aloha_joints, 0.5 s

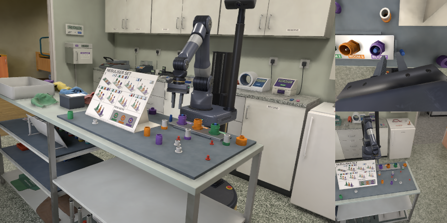R joints -13 20 106 1 48 -5, 423 87 111, 9 3 -100, 30 -95 0, 29. Torso joints 499. Base. Camera 1471 933 421, -73 -63 -25, -66 74 6
[-0.226, 0.357, 1.847, 0.015, 0.846, -0.092, 0.26, 0.499, 0.000, 0.000, 0.000]

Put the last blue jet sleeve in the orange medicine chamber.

[-0.122, 0.409, 1.855, 0.006, 0.880, -0.152, 0.26, 0.499, 0.000, 0.000, 0.000]
